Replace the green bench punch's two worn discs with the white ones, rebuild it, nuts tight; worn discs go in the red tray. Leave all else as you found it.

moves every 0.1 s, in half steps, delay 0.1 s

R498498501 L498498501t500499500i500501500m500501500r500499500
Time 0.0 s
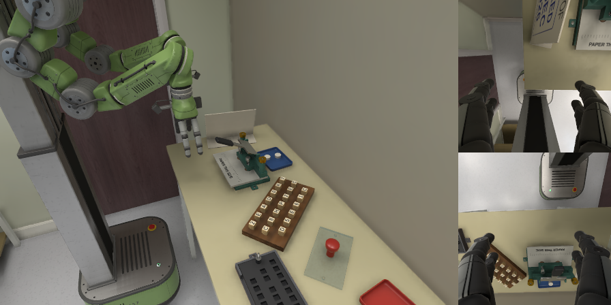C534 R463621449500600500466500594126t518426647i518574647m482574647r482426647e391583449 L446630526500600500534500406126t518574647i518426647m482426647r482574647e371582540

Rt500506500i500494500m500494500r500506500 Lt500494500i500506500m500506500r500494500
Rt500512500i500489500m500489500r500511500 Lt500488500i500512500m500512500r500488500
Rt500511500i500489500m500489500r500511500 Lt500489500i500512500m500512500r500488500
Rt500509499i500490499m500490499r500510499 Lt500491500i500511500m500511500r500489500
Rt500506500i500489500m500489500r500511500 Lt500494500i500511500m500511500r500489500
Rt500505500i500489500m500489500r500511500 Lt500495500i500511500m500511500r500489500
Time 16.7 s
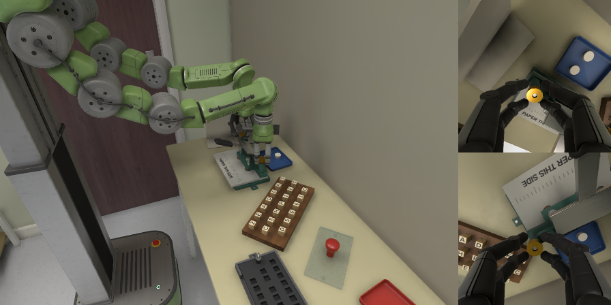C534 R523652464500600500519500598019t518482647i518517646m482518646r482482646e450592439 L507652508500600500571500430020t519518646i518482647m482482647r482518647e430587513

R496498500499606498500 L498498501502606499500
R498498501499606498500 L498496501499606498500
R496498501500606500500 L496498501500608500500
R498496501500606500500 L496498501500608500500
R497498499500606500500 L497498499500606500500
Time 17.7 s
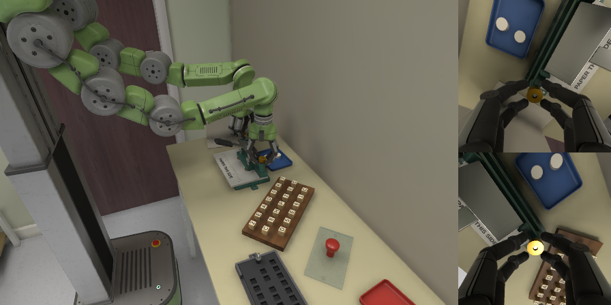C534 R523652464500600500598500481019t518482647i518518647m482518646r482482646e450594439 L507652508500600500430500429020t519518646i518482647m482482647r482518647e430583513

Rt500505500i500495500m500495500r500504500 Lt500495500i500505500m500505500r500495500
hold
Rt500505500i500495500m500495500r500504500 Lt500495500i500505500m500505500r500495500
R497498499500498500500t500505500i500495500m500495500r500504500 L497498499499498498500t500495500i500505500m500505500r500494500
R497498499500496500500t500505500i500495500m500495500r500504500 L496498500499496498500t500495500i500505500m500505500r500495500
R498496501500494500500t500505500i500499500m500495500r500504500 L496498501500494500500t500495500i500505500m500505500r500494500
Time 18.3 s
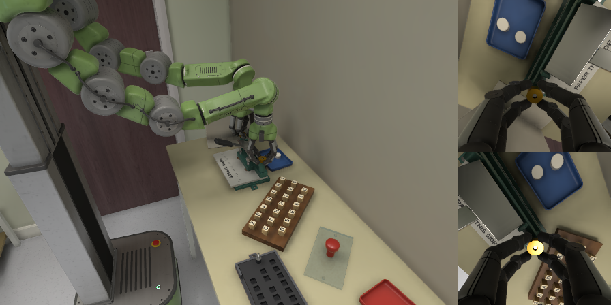C534 R523652464500600500598500483006t518490647i518512647m482511647r482488646e450594439 L507652507500600500431500428004t519510646i518489647m482489647r482511647e430584513

R498498501500492500500t500505500m500495500r500504500 L496498501500492500500t500495500i500505500m500505500r500500499
R497498499499484498500t500500499m500495500r500504500 L498498501500484500500t500499500i500506500m500506500
R497498499499452498500t500499499m500500499r500504500 L498500501500450500500t500495497i500509496m500509496r500490496
R496498500500416500500m500501499r500505500 L496500500500416500500t500490494i500515492m500515492r500482492
R496498500500398500500t500503499i500495498m500495498r500503499 L496498500500398500500t500489494i500515491m500516491r500481492
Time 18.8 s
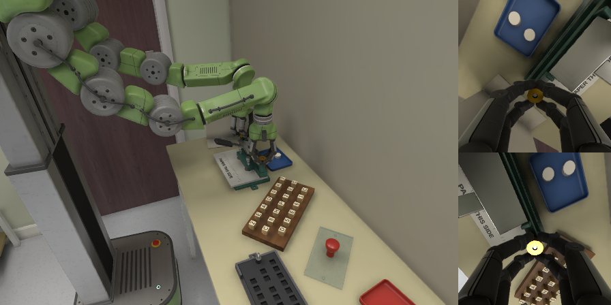C534 R523652464500600500600500509005t518492646i518512647m482507646r482492647e450594439 L507652508500600500452500412000t519508646i518494647m482493647r482509646e430584513

R498498501500394500500t500509496i500486494m500486494r500511494 L497496499500394500500t500488494i500517491m500517491r500481491
R498496501500392500500t500514493i500479489m500478489r500518489 L497496499500392500500t500487494i500518490m500519490r500481490
R498496501500394500500t500514493i500479489m500477488r500521488 L498496501500392500500t500486493i500520488m500521488r500479488
R496496500500394500500m500478488 L496496501500392500500
R496496500500394500500 L496496501500394500500i500520489r500479489
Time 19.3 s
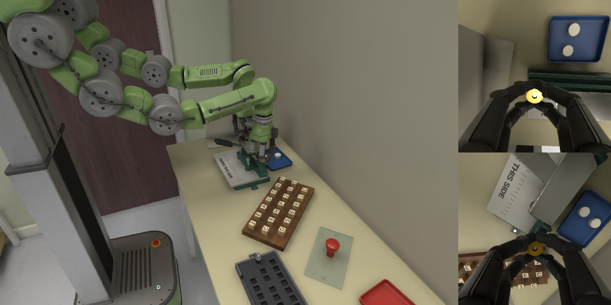C534 R523652464500600500540500592000t519497644i518508645m482504646r482494646e449593439 L507652508499600500555500416000t519506645i518495645m482495646r482505645e430587513

R496496500500394500500 L497496499500394500500
R496496500500394500500 L497496499502392499500
R496496500500394500500 L496496500502392499500
R496496500498394501500 L496496501499394498500
R496496500498394501500 L498496501499394498500
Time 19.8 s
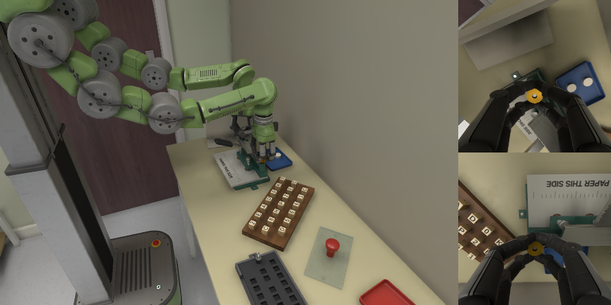C534 R524652464500600500455500589000t519497644i518507645m482504646r482494646e449592439 L507652508500600500599500489000t519506645i518495646m482494646r482505645e430589513

R496496500500394500500 L496496500500392500500
R496496500500394500500 L496496500500392500500
R496496500500394500500 L498496501500394500500
R496496500500392500500 L498496501500394500500
R496496500500394500500 L497496499500392500500
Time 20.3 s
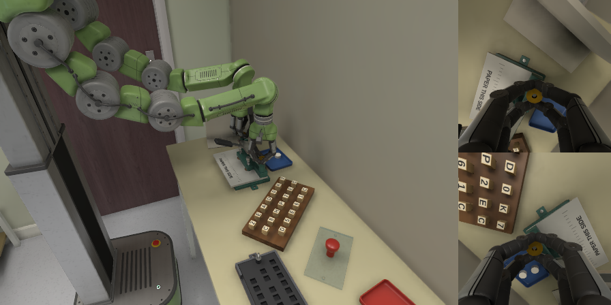C534 R523652464500600500400500503000t519496644i518507645m482504645r482493646e450590439 L507652508500600500556500583000t519506645i518495646m482494646r482505646e430591513

R496496500500394500500 L497496499500392500500
R496496500500394500500e504478500 L498496501500394500500e506500500
R496496500500394500500 L496496501500394500500
R496496500500394500500 L496496501500392500500
R496496500500392500500 L498496501500392500500
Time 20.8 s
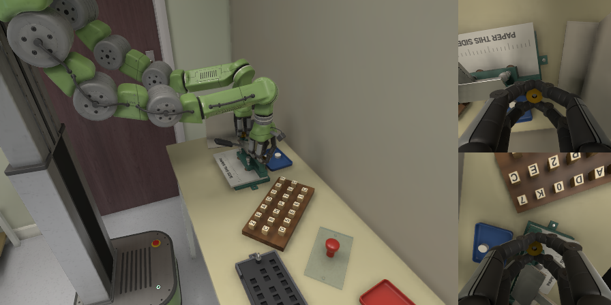C534 R523652464500600500434500425000t519496644i518507645m482504645r482493646e450587439 L507652508500600500472500596000t519506645i518495646m482494646r482505646e430592513

R496496500500394500500 L497496499500394500500
R496496500500394500500 L496496500499394498500
R496496500500394500500 L496496501499392498500
R496496500502394499500 L498496501500392500500
R496496500502394499500 L498496501500394500500
